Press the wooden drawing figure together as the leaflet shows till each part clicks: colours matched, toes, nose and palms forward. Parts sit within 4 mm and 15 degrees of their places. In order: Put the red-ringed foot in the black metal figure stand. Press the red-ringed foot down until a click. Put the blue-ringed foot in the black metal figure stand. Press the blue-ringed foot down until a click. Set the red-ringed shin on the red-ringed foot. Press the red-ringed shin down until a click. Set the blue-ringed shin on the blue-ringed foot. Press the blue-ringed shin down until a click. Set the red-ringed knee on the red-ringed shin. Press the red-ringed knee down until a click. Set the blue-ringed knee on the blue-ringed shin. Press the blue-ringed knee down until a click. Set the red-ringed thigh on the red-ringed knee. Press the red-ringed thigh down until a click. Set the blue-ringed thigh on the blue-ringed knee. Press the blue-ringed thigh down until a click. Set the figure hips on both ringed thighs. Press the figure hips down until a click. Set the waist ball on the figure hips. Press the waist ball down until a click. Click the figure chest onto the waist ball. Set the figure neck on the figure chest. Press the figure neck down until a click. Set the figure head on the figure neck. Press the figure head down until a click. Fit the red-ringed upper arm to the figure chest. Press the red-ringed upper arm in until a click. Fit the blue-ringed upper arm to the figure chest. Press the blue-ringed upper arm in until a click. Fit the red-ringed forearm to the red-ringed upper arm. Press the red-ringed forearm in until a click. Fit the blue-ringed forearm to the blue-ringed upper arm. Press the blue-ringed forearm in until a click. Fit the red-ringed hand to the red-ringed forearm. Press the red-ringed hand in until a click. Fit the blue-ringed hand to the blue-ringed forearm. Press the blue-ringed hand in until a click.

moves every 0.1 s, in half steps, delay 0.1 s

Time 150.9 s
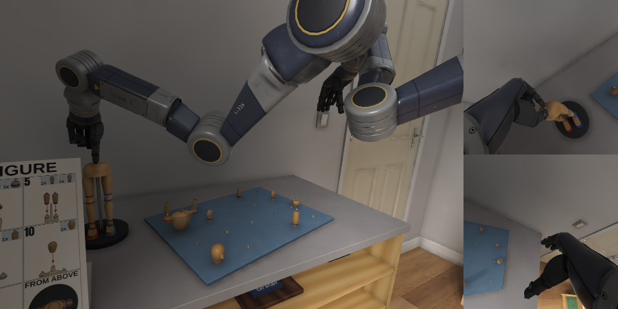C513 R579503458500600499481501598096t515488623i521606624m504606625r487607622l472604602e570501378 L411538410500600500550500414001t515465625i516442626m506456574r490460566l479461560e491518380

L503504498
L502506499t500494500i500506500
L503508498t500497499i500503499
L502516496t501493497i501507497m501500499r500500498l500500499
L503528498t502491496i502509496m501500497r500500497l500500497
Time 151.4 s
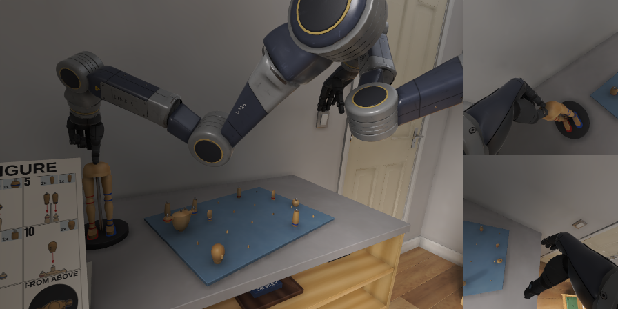C513 R580503458500600500481500598096t515488623i521606624m504606625r487607622l472604602e570501378 L411539410500600500551500414000t515462625i516445626m506456574r490460566l479461560e491518379

L503532498t502489496i502508496r500500497
Lt501491497i501506497m500500497r500500497l500500497
Lm500500497r500500497
hold
Lm500500497r500499498l500499499
L502522496t501492498i501507498r500499499
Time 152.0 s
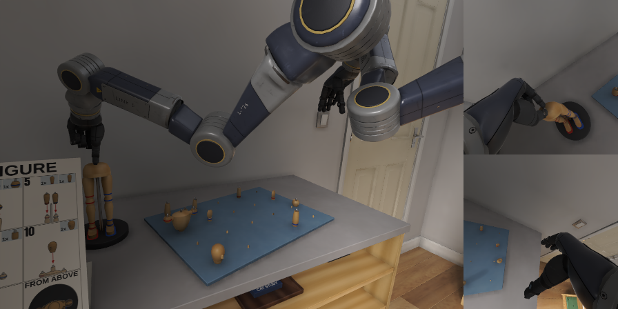C513 R580503458500600499481500598096t515488623i521606624m504606625r487607622l472604602e570501378 L411539410498600501551502414000t514463624i516445626m507456569r490460561l479461555e491518379

L502510496t501497499i500502499m500500502r500500502l500500501
L502498496t501502500i500497500m500501504l500501504
L504492495t501504500i500495500m500501504
L511482498i499495500m500501504r500500502
L522470505m500500502l500500502
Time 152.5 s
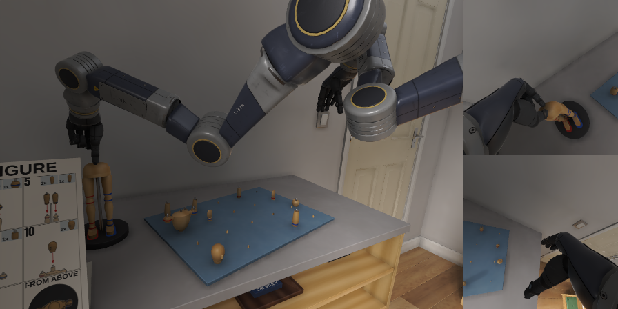C513 R579503458500600499481501598096t515488623i521606624m504606625r487607622l472604602e570501378 L411539410500600500550499414001t515466624i516441626m507457572r490460563l478461558e491518379

L536472512m500499502r500500502
L550486518500502500500r500500502
L560498524502504499500t500508500i500492500
L568504525502506499500t500513500i500488500
L579510528500506500500
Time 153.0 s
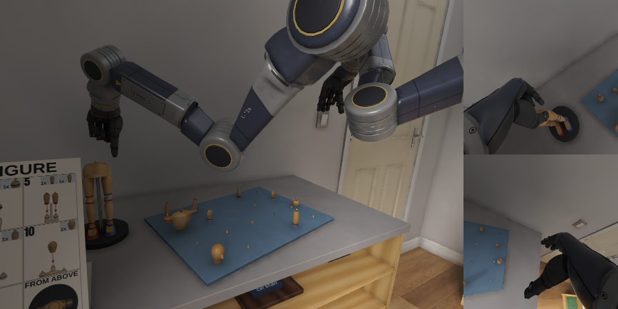C513 R579503458500600499481501598096t515488623i521606624m504606625r487607622l472604602e570501378 L423535415500600500549500413010t515471624i515435625m507456574r491460566l478461560e497521381

L589512531500508500500e560532502
L597514533500510500500
L601518536499512498500
L602520537499512498500
L601522536500512500500
